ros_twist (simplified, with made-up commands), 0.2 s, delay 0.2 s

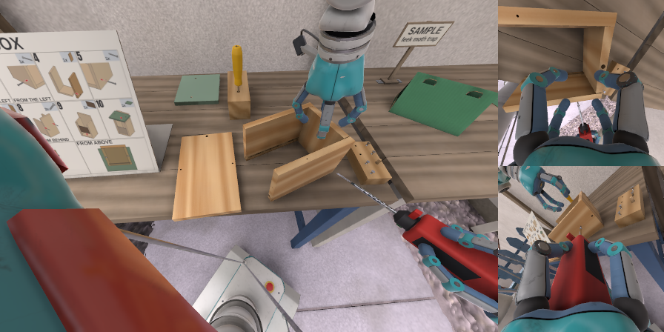R 346 -167 947, 34 93 -13, -4 -13 -99, 34, tips 0 -24 122, 22 0 122, 0 23 122, -25 0 122. L 437 72 1007, 19 -11 -98, 94 30 15, 56, tips 0 34 123, 34 0 123, 0 -35 123, -34 0 123. Base. Head 35 55. Camera 135 41 1225, 47 33 -82, 57 -82 0

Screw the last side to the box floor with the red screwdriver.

right_twist: {linear: {x: 0.023, y: -0.014, z: -0.063}, angular: {x: 0.24, y: -0.09, z: -0.23}}
right_gripper: {position: 0.019}
right_thumb: {thumb_x: 0.000, thumb_y: 0.000, thumb_z: 0.000}
right_index: {index_x: 0.000, index_y: 0.000, index_z: 0.000}
right_middle: {middle_x: 0.000, middle_y: 0.000, middle_z: 0.000}
right_ring: {ring_x: 0.000, ring_y: 0.000, ring_z: 0.000}
left_twist: {linear: {x: 0.082, y: 0.002, z: -0.027}, angular: {x: 0.18, y: 0.26, z: 0.01}}
left_gripper: {position: 0.056}
left_thumb: {thumb_x: 0.000, thumb_y: 0.000, thumb_z: 0.000}
left_index: {index_x: 0.000, index_y: 0.000, index_z: 0.000}
left_middle: {middle_x: 0.000, middle_y: 0.000, middle_z: 0.000}
left_ring: {ring_x: 0.000, ring_y: 0.000, ring_z: 0.000}
cmd_vel: {linear: {x: 0.000, y: 0.000}, angular: {z: 0.00}}
head: {pan: 0.00, tilt: 0.00}
